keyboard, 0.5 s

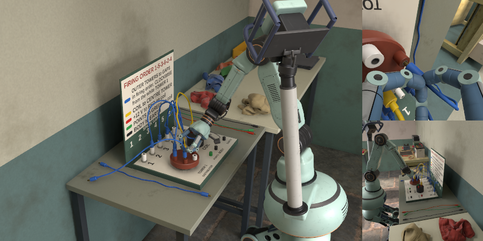R 20 922 1473, -59 63 -50, -51 -77 -38, 2, tips 0 -5 129, 9 3 134, -11 4 134. Base. Camera 1048, 0 47 89, 100 0 0

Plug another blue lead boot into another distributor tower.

> d1 f3 k1 j1 x2
